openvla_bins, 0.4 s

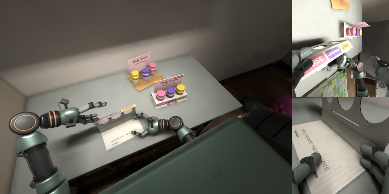R -62 159 708, -92 9 39, 12 -86 49, 67, tips 0 -42 146, 12 41 147, -12 42 147. L -211 64 554, 71 -9 70, 54 -57 -62, 99, tips 0 59 145, 12 -58 146, -12 -56 147. Base. Camera 1464, 0 -59 -81

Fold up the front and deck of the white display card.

128 128 128 128 128 128 142 128 127 128 128 128 128 128 128 128 146 161 115 131 128 129 201 128 128 128 128 128 128 128 128 127 128 128 128
